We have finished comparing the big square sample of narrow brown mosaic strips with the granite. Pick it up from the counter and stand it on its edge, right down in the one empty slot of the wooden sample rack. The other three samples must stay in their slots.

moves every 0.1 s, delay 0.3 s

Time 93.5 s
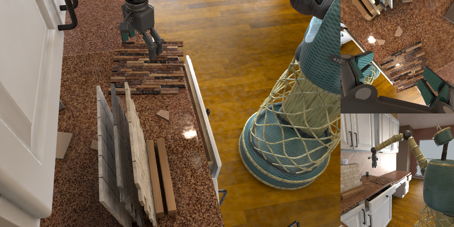C555 R480652426500600500426500567112e574547485

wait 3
Re498496499
Re497493498
Re497492498
R501501500e496491498
Re496489498
Re495488498
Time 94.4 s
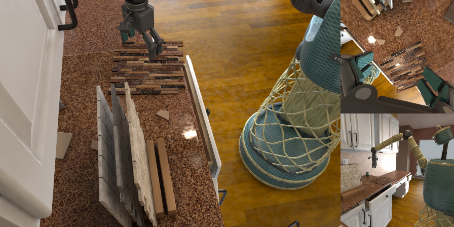C555 R480652427500600500426500567112e573545484

Re494488497
Re494486496
Re493485496
Re493485496
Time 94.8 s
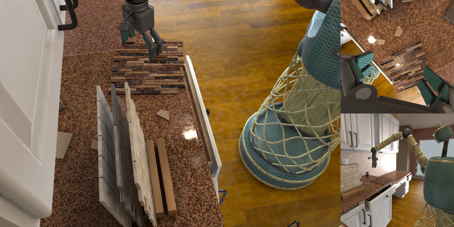C555 R480652427500600500426500567112e572541483

Re493485496
Re492485496
Re492485496
Re493486496
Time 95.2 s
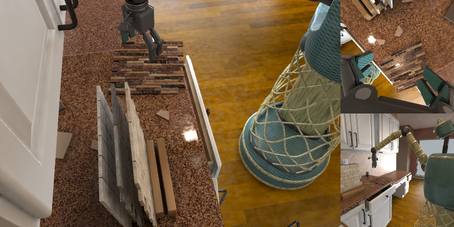C555 R480652427500600500426500567112e569535481

Re493486496
Re492486496
Re492486495
R501499500e492486495
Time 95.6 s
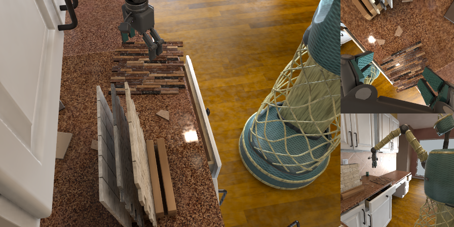C555 R480652427500600500426500567112e565529479

Re492487495
Re493489496
Re494490497
Re495492497
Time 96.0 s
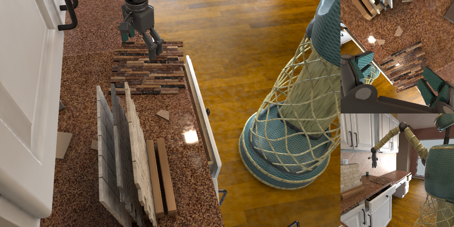C555 R480652427500600500426500567112e562523477

Re496493497
hold
R501498499e498496499
Re498496499
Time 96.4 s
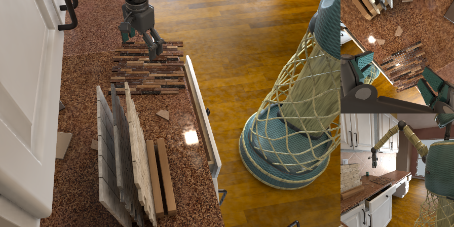C555 R480652427500600500426500567112e559518476

hold
hold
hold
hold
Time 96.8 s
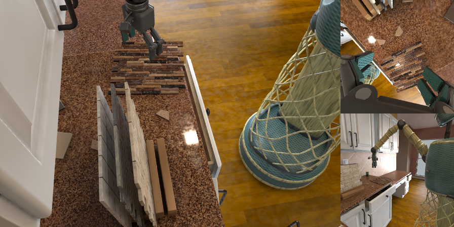C555 R480652426500600500426500567112e558516475

R505506506500497501500
R509514512501494502500
R514522519502490503500
R518528523502488504500
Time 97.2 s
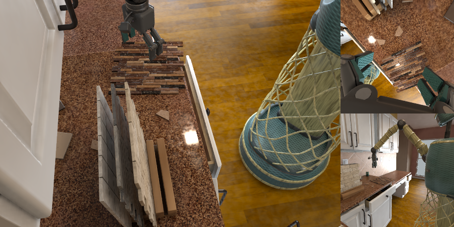C555 R480652427499600500426500567112e558516475

R521532526501486505500
R521533528502485505500
R521534529502485504500
R521534527502486504500
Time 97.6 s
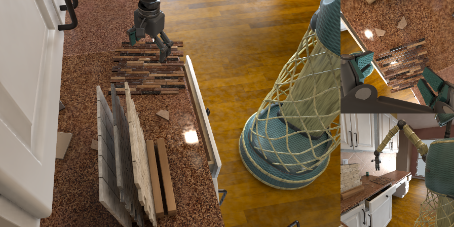C555 R486663435494600502416494554112e557516476

R521534528502486505500
R521533528502485505500
R522533527502485504500
R521533527502486504500
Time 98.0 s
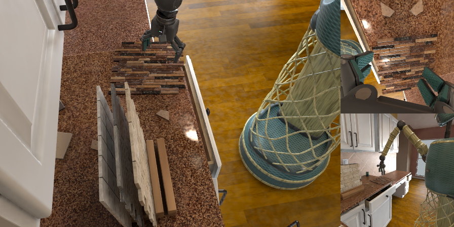C555 R495679448487599502407487534112e556517477

R519532526502487504500
R518529524502488504500
R514521518501491503500
R510514512501493502500
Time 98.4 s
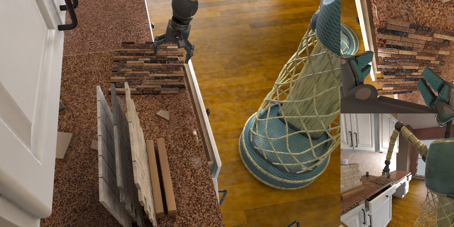C555 R504694460480598501403480512112e553522469

R505506507
R502502502
hold
hold
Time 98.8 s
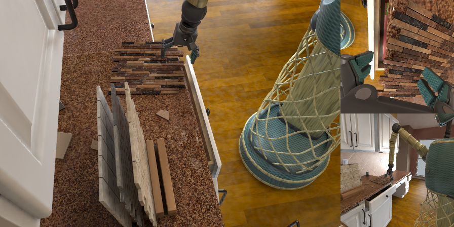C555 R510702467476597500403476499112e551530459

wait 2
R498508500
R497518499
R496526499
R495529499
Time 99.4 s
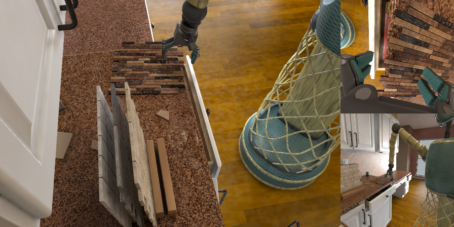C555 R510702467476597500403476499112e551530458

R497525500
R501519501
R505514501500500501500
R510510501500500502500
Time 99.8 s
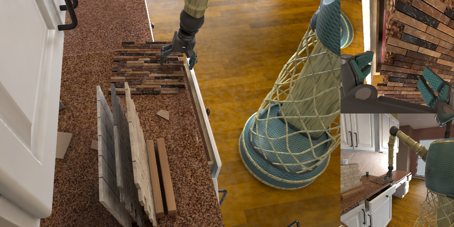C555 R507713467476597500403476499112e546540453

R522511503500500501500
R532510506500500501500
R538510508501500500500
R539510507501500500500
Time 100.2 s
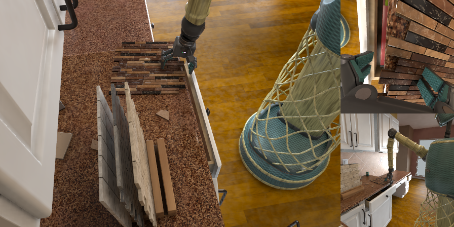C555 R509718467473596499404473499112e546547445

R532509506500500499500
R522508505
R511507503
hold
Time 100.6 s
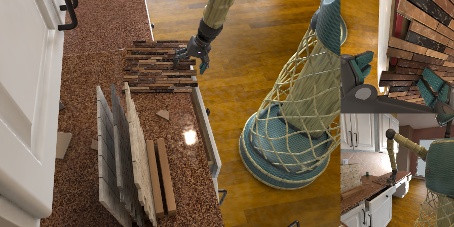C555 R522719469465594499406465499112e556554427

hold
R504502500500500499500
R504496499499499503500
R502492497498498507500
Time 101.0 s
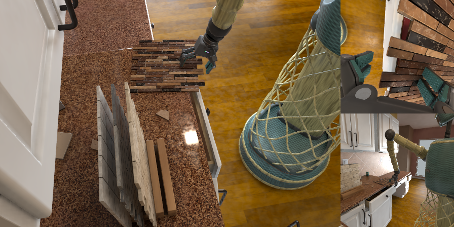C555 R527719470464593499407464499112e558556423

R501490496498497512489
R502493496497496515500
R502497496497496517478
R501499497497496517500e517542470
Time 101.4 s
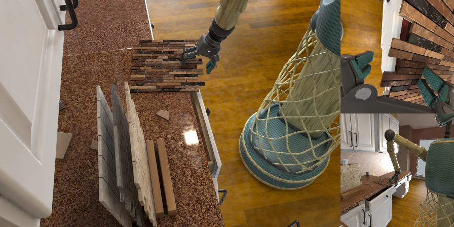C555 R528718470458591497409458498112e562558418

R502499496497496517489e508538481
R504499497497496518500e496535491
R504500498497496518488e490536496
R505500500497496518500e493542494
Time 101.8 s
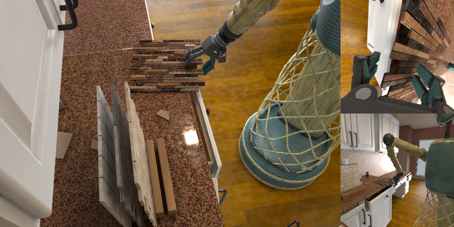C555 R529716468438578491422438495089e571573404

R506499500497496518489e498545491
R507498501497496518500e492545498
R506497502497496518489e482540507
R504499503497496518500e484544508
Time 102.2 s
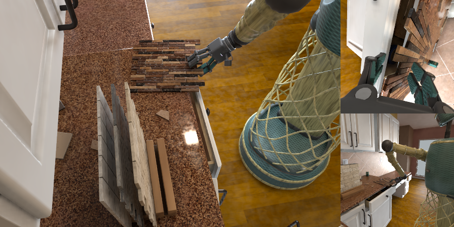C555 R530716467421559484441420494067e569588401

R501500503497495517488
R497500503497495518500
R493499502497496518500
R489500502497496516500e506540499
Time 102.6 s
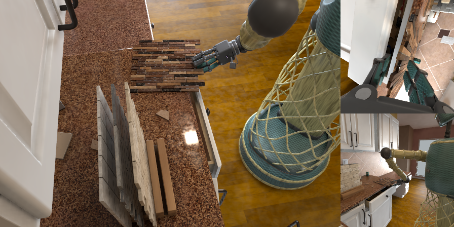C555 R533715468410536477464407495045e564606402

R487500502497496514500e514537494
R487500500498497511500e515530494
R489500500499499508500e511520496
R493500500499500504500e506508497
